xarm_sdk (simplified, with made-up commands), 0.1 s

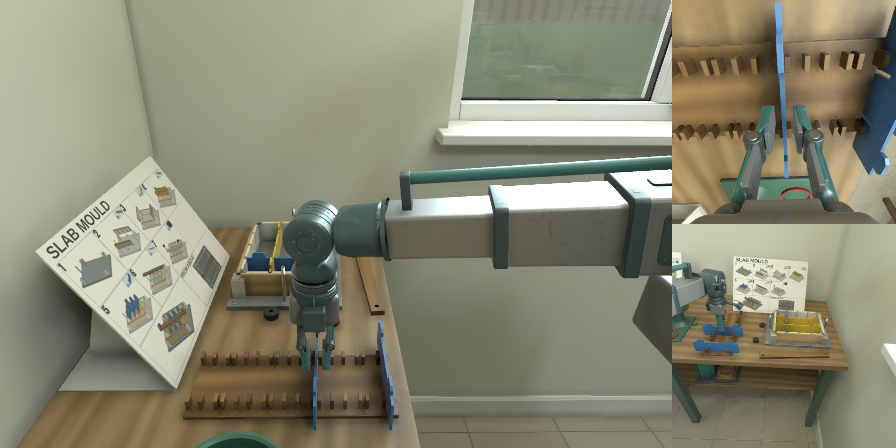R 188 658 63, 0 0 -100, 2 -100 0, 19. Base. Camera -334 623 567, 89 1 -45, 1 -100 1
arm.set_servo_cartesian([188.4, 658.2, 63.5, 179.8, 0.2, 1.4])
arm.set_gripper_position(168)
base.move(0.0, 0.0, 0.0)

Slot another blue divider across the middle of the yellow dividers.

arm.set_servo_cartesian([188.3, 658.2, 50.5, 179.9, 0.2, 1.5])
arm.set_gripper_position(0)
base.move(-0.1, 0.0, 0.0)
